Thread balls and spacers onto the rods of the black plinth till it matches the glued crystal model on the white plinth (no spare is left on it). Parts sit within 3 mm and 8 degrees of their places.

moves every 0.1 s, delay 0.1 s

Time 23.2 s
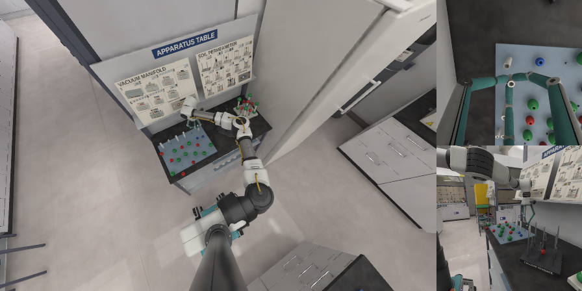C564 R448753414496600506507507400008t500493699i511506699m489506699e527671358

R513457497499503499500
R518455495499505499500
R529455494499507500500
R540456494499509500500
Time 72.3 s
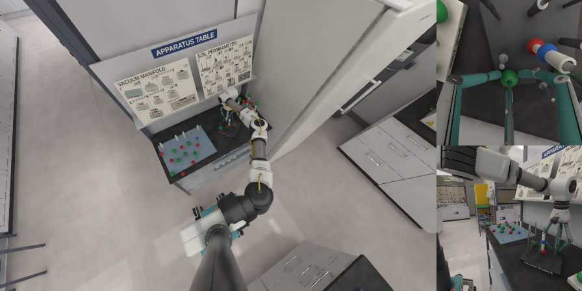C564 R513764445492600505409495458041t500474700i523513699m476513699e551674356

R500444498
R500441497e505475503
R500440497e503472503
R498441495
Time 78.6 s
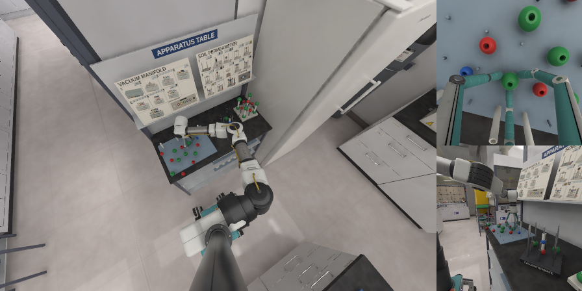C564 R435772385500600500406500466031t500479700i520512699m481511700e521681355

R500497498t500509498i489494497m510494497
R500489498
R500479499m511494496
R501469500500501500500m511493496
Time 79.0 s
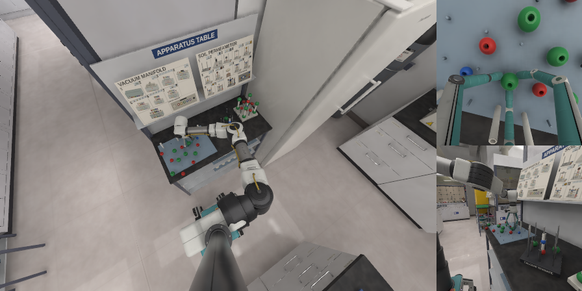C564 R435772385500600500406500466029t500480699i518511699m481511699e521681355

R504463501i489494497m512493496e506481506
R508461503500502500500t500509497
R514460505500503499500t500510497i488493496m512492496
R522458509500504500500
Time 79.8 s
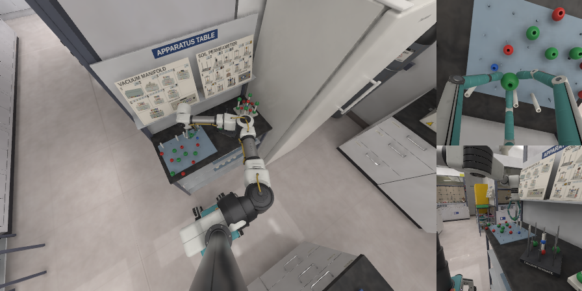C564 R447745390499600501404499474029t500481699i518511699m481511699e534668359

R550468522499510500500e539482499
R553473523500510500500t500511497m515491495
R554476524500511500500i486492495
R555480524500511499500m516491494
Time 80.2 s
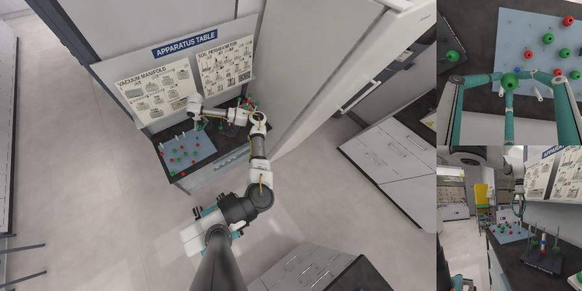C564 R464733399499600500401499486029t500481699i518511699m481511699e548661359

R555483525500511499500
R556487525500511499500
R557490525500511499500e531496491
R558494525500511499500e530495490
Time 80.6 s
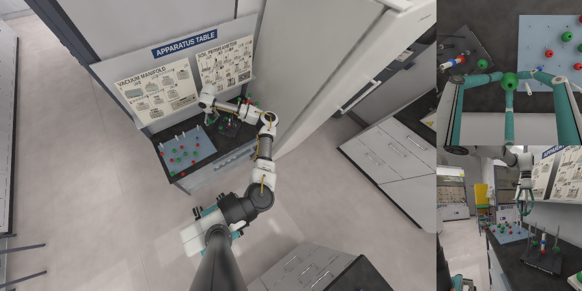C564 R484727408500600500400500499029t500481699i518511699m481511699e560659356

R558496526500511499500
R558498526500511499500
R557498526500512500500
R557499525501512500500
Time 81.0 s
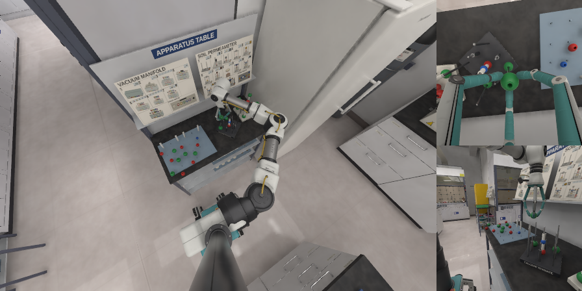C564 R505726418500600499401500513029t500481699i518511699m481511699e570658353

R557499525501511500500
R556499524501511499500e512498494
R551498523501510499500e506498497
R541500518501508499500e503497499
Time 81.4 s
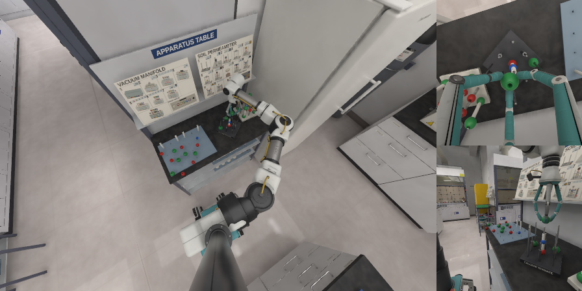C564 R525727428500600500404500527029t500481699i518511699m481511699e576658351

R529502511500505499500e499501501
R516503505500503499500
hold
hold
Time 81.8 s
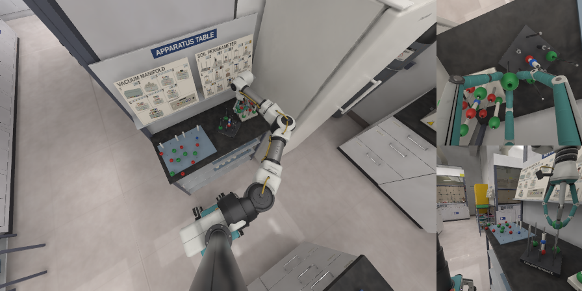C564 R537727434500600499406500535029t500481699i518511699m481511699e577657350

R499498498501500500500
hold
hold
hold
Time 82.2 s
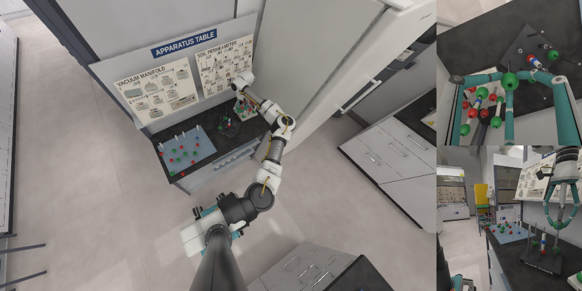C564 R537727434500600500406500535029t500481699i518511699m481511699e577657350

hold
R499498498
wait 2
R499503497501500502500
R500509496501500503500
R501512496
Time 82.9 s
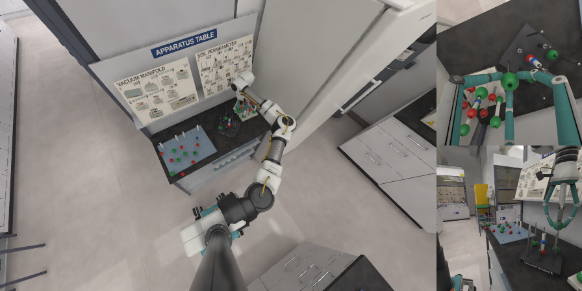C564 R537728434499600501406499535029t500481699i518511699m481511699e578657349

R501512496501500501500
R499512498
R499514498
R499522498
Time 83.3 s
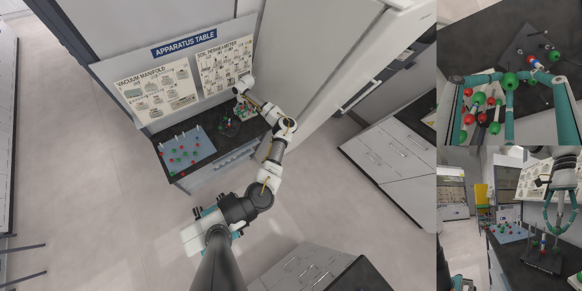C564 R537734433498600502406497535029t500481699i518511699m481511699e580660348

R499531498
R499539498
R499543498e493515502
R499545498e491516503
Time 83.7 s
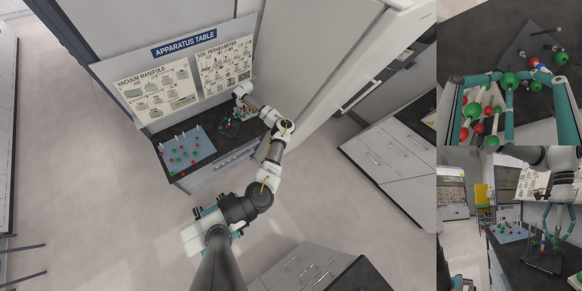C564 R537747433498600501406497535029t500481699i518511699m481511699e578665349

R500545498e491516502
R500543498
R499537498
R499528498
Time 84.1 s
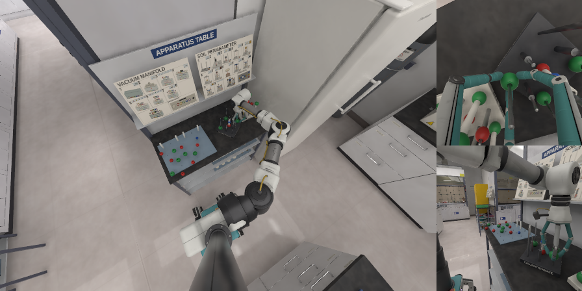C564 R537762433498600501406497535029t500481699i518511699m481511699e576669349

R500518498
R499508498
R499502498t500510497i485493495m516490494
hold
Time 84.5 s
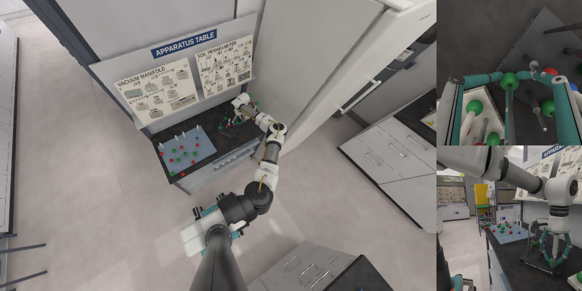C564 R537769433498600501406497535029t500481699i518511699m481511699e575673349

hold
Rt500505499i493496498m508495498
R500497498t500501500i500499500m500501500
Rt500499500i501500500m499501500
R500495498t500499500i502501500m499501500
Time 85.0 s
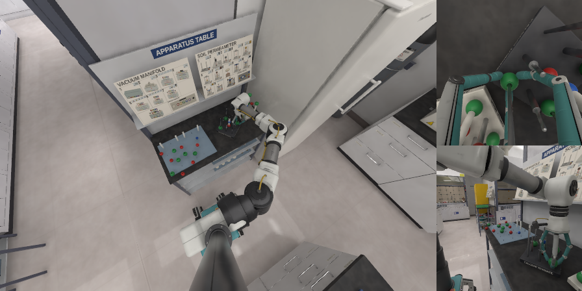C564 R537769433498600502406497535030t500480699i518511699m480511699e575673349

R499487498t500498500m499501500
R499476498t500497500i502501500m498501500
R499462498t500491500i507504500m493504500
R500451498m494503500
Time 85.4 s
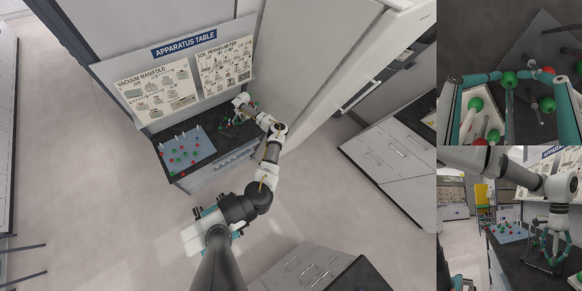C564 R537765433498600502406497535035t500477699i520512699m479513699e576671349

R500444498t500494500
R500441498e504479500
R500440498e503477500
R497441497
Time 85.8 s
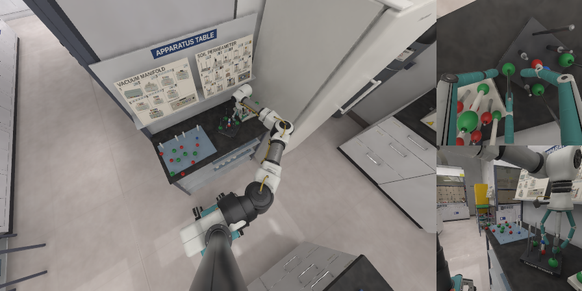C564 R537747433498600502406497535050t500469699i527516699m473516699e579665348

R486451488
R472462477499501500500
R460475468
R454484462
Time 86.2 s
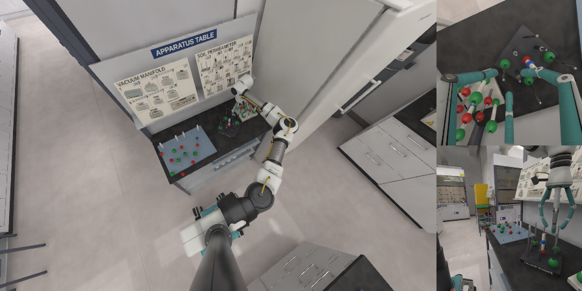C564 R533729430497600502406497535050t500469699i527516699m473516699e581658348

R451490459499501500500e498498501
R449492458499502500500e496497502
R448492458
R448493458499502499500
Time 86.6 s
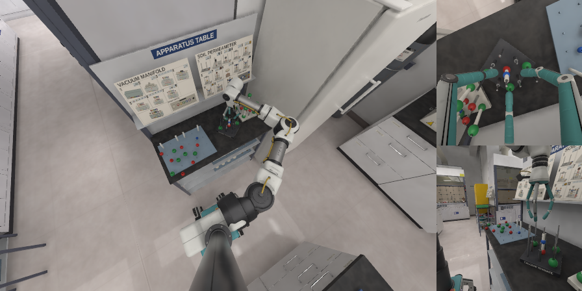C564 R516725416498600502407497537050t500469699i527516699m473516699e581658348

R449493458
R449494459499501500500
R449495458499502500500e480500509
R449495458e477497510
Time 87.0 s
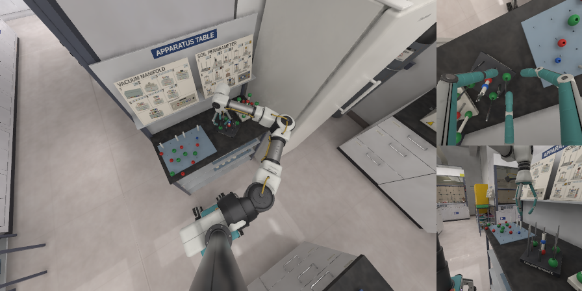C564 R496723400499600501408499539050t500469699i527516699m473516699e574657352

R448497458499502500500
R449502459499502500500
R452512461
R455522463499502500500
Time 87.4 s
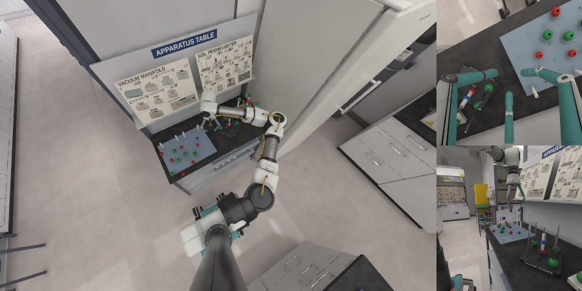C564 R478723386499600501409499541050t500469699i527516699m473516699e563657356

R460531467
R465535471500501500500
R470537475e479517503
R473539476e479518502
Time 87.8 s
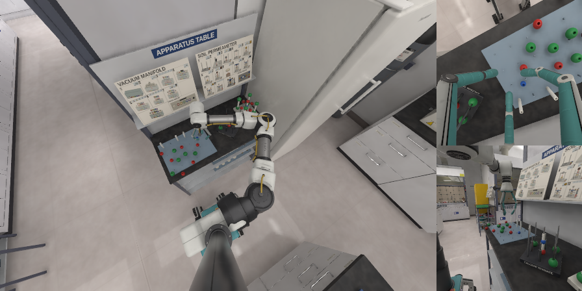C564 R466732376500600500409500543050t500469699i527516699m473516699e556662357

R474540478e480519501
R475542479
R477542481
R479541482
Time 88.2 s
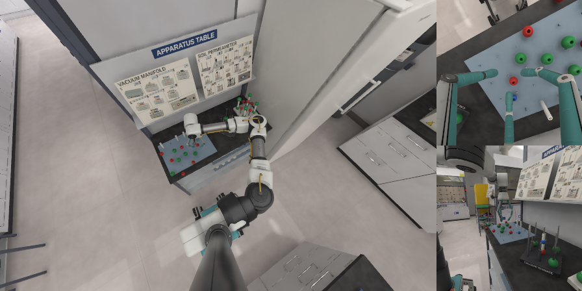C564 R457747368500600500410500543050t500469699i527516699m473516699e547669358

R482535484
R486527488
R492515493
hold
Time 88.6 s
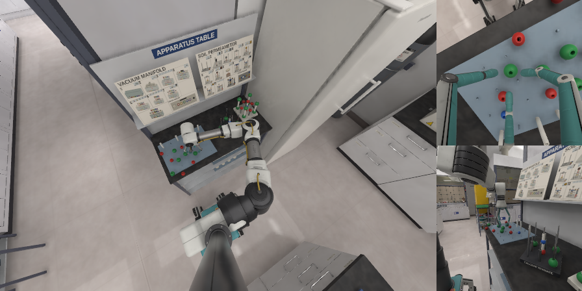C564 R450760363500600500410500543050t500469699i527516699m473516699e541677357

hold
hold
hold
hold
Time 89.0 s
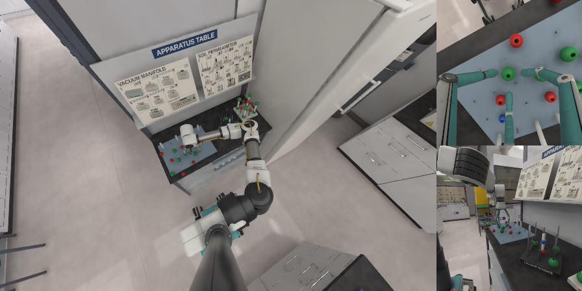C564 R449762362500600500410500543050t500469699i527516699m473516699e540678357

R500499499
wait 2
R501505499
R501511499
R501518499
R500520499
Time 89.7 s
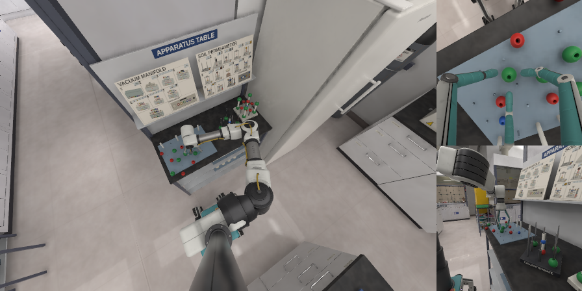C564 R450765363500600500410500543050t500469699i527516699m473516699e541679357

R500520499
R500516499
hold
hold
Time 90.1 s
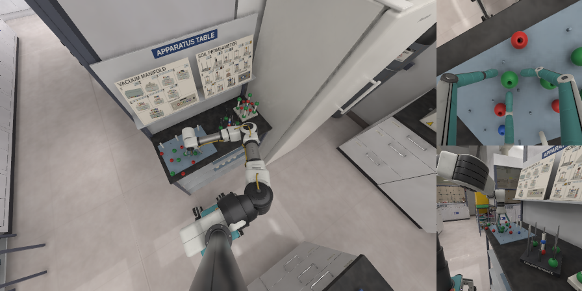C564 R450772363500600500410500543050t500469699i527516699m473516699e540682356

R499500499
hold
hold
Rt500502500i499499500m502499500
Rt500504500i497498500m504498500
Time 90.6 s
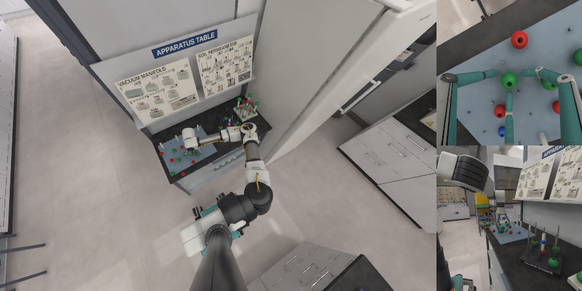C564 R450772363500600500410500543050t500469699i527516699m473516699e540683356

Rt500504500
Rt500504500i497498500m504498500
Rt500504500i497498500m504498500
Rt500504500i497498500m504498500
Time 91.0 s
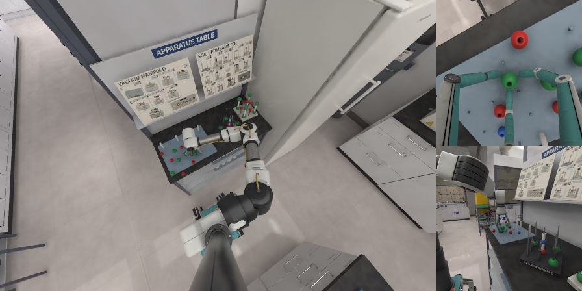C564 R450772363500600500410500543040t500474699i524514699m477513699e540683356

Rt500504500i497498500m504497500
Rt500504500i497498500m504497500
Rt500504500i497498500m504497500
Rt500499500i497498500m501500500
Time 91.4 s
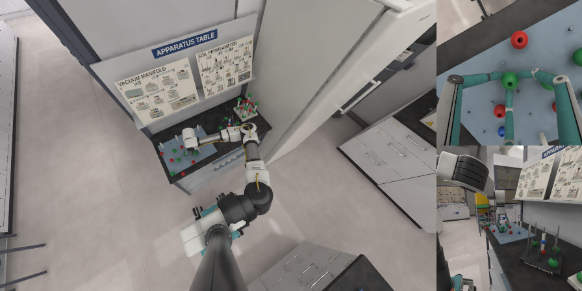C564 R450772363500600500410500543032t500478699i520512699m481511700e540683356

Rt500503499i497498499m504498498
Rt500508497i491495497m510494496
R500497499t500510497i490494497m512493496
R500490499e501493502
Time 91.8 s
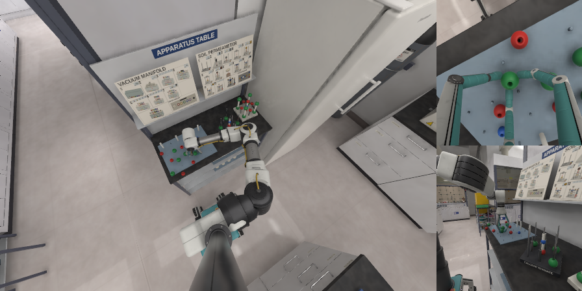C564 R450772363500600500410500543029t500480699i519511699m483510699e540683356

R501480499t500507498i490494497e503486504
R504471501m510494497e507484504
R511466505e515484503
R523466513500501500500e525482502
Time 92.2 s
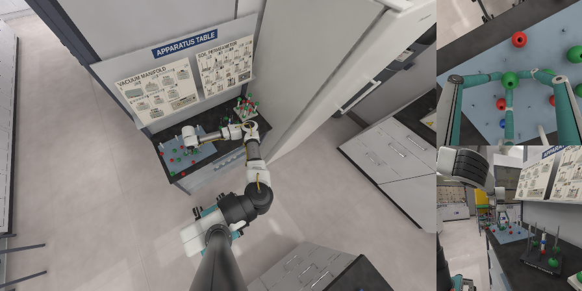C564 R451765363500600500410500543029t500480699i519511699m483510699e541679357

R534468520
R544471525499502499500
R548473527
R549474529
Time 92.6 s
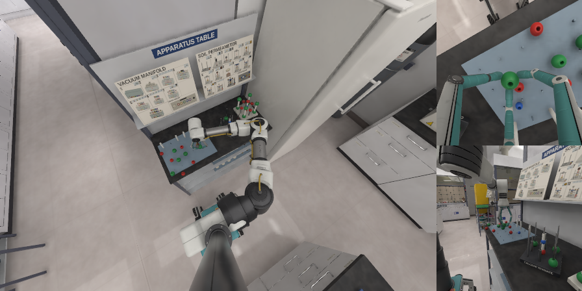C564 R464754371500600500410500544029t500480698i519511699m483510699e552673357

R549474529500501500500
R549473529e539483490
R549473529500502500500e537481489
R549474528500502499500
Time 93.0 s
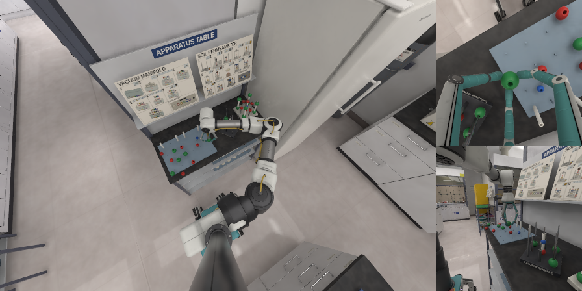C564 R483744383499600500411500545029t500480698i519511699m483510699e570665353

R549475529
R549475529500501499500
R549475529500502499500
R549476529
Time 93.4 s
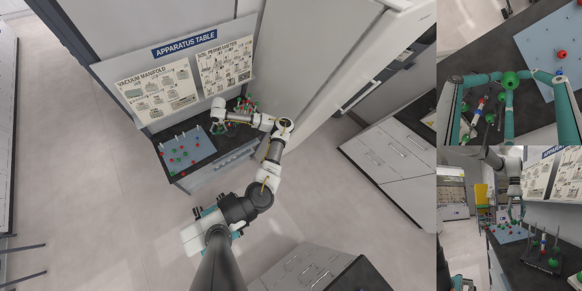C564 R498737393500600499412500547029t500480698i519511699m483510699e578662350

R550478529501502499500
R549480528501502500500
R546483526e518492489
R537488521500502499500i489494496m510495497
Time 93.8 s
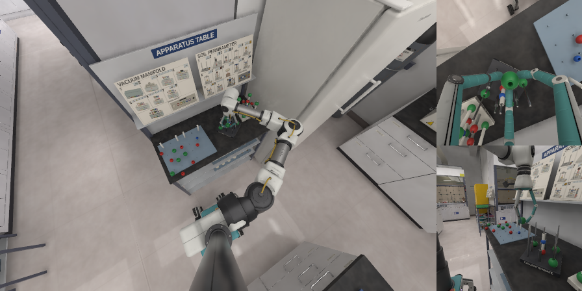C564 R518729405500600500413500549029t500480698i519511699m483510699e588658344

R527492516
R515496508
R506497503
hold
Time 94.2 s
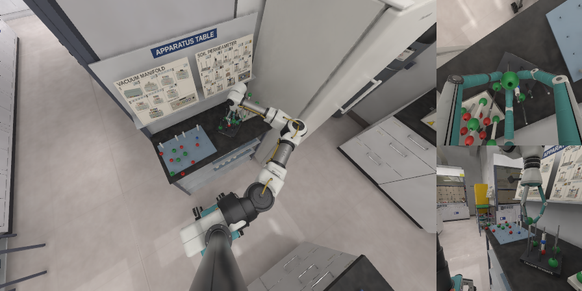C564 R525727409500600499414501550029t500480698i519511699m483510699e589657343

R499498498501500500500
hold
hold
R500504498501500502500
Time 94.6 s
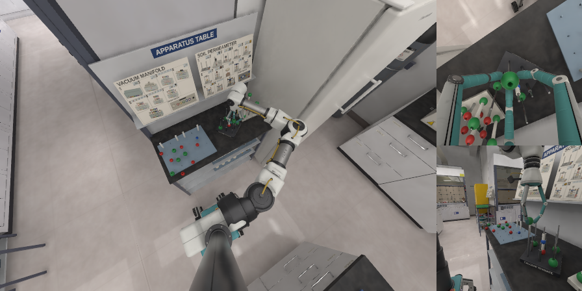C564 R525727409500600500414500550029t500480698i519511699m483510699e589657343

R501510499501500503500
R502513499501500503500
R501513498
R500513498500500501500
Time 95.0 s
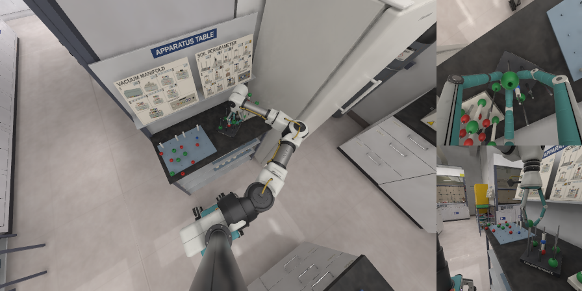C564 R525731409497600501414497550029t500480698i519511699m483510699e591658342

R499514498
R499522499
R499531498
R500539499
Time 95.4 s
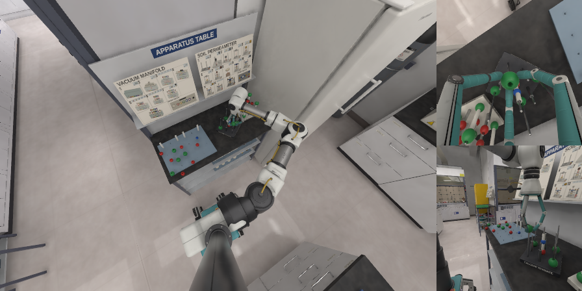C564 R525737409497600501414497550029t500480698i519511699m483510699e591660342

R500543498
R500545498e496512501
R499545498e495513501
R499542499e494512502
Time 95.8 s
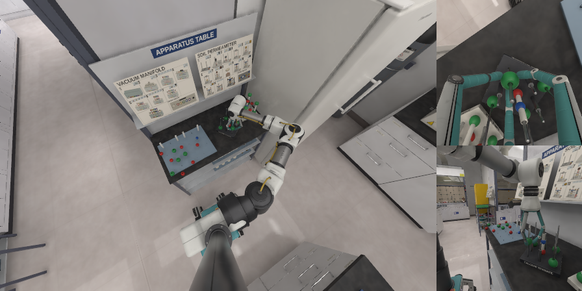C564 R525756409497600500414497550029t500480698i519511699m483510699e589666342

R500539498
R500529498
R499518498
R499509498
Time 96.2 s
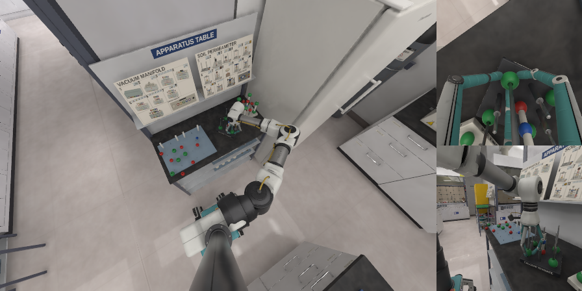C564 R525767409497600500414497550029t500480698i519511699m483510699e588669343

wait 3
R500498499t500503500i494497499m505497499
Rt500499500i500500501m500500501
R500497499i501500500m499500500
R500495499t500499500i501501500m499501500
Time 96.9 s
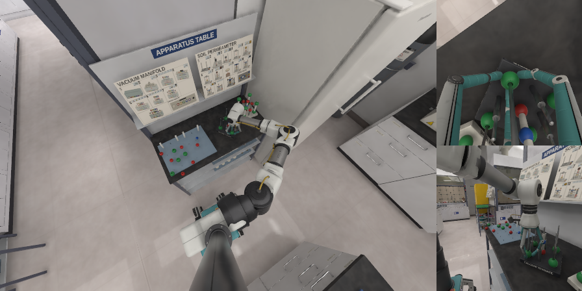C564 R525769409497600501414497550031t500479699i520512700m482510700e587670343

R499487498t500498500i502501499m498501499
R499476498t500497500
R499461498t500495500i504502500m495503500
R499450499t500495500m495503500
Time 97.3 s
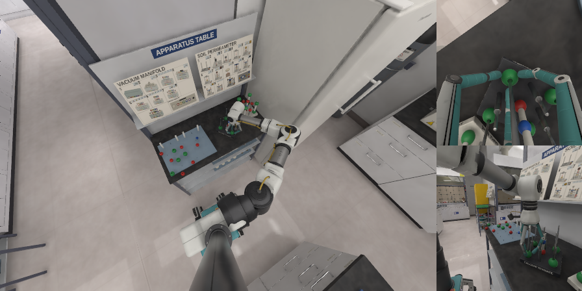C564 R525762409497600501414497550037t500475699i523513699m479512699e589668342

R500443499
R500441498m498501500e505482498
R499439498e504479499
R495442498500500500500t500500501
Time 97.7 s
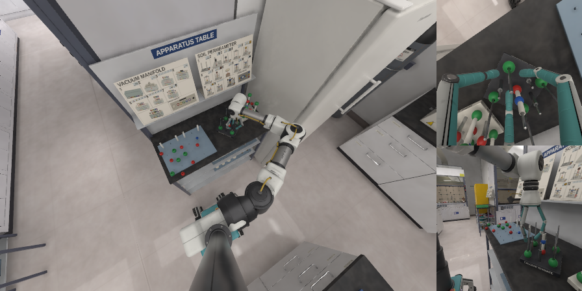C564 R526744409497600501414496550044t500471699i525514699m475514699e591664341

R481455494501501500500
R463471491502501501500
R446488491503502501500
R437498496503502501500
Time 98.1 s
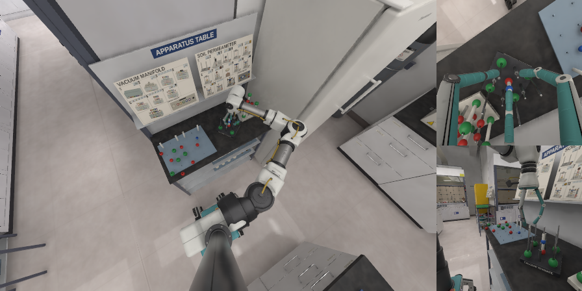C564 R517729408496600503414495551044t500471700i525514699m475514699e589658343

R435504501503502501500
R435505506503501501500
R436505510503501501500e452504521
R436506513e447502520
